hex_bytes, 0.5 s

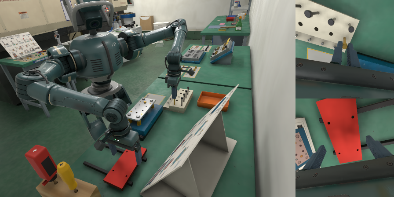R -123 500 422, 0 100 1, -90 0 44, 100. L 105 471 785, 0 100 0, -35 0 -94, 13. Base. Camera 565, -4 52 85, 100 9 0

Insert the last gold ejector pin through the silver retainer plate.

80080080080080080017F7C784E570800800800EBA800800800
